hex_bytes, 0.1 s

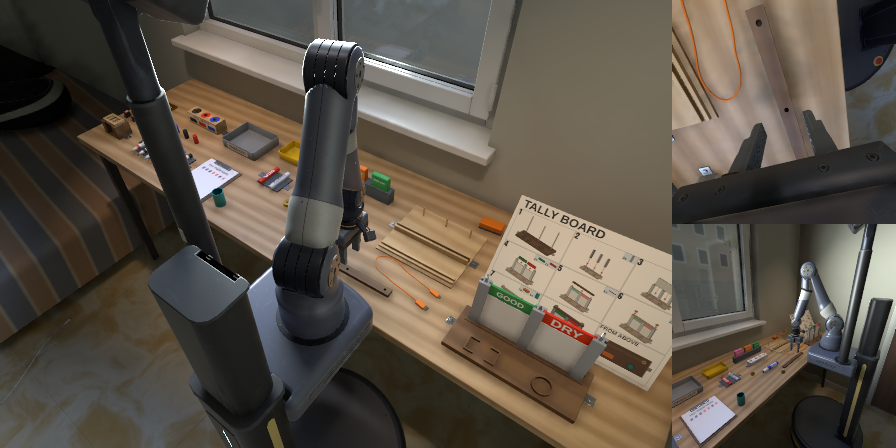R 5 929 815, 0 100 0, -60 0 -80, 48. Base. Camera 1792, -3 71 71, 100 4 0

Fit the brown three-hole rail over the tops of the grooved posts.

7E97FE87B80080080090E800800800
